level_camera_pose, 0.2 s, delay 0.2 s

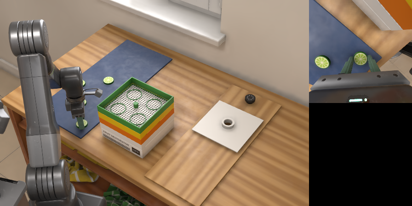R -344 1326 1331, 0 100 0, 13 0 -99, 44. Base. Camera 1352, -3 68 73, 100 4 0
R414832583500600500513500401044 B500500500

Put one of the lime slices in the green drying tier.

R414816583500600500513500401042
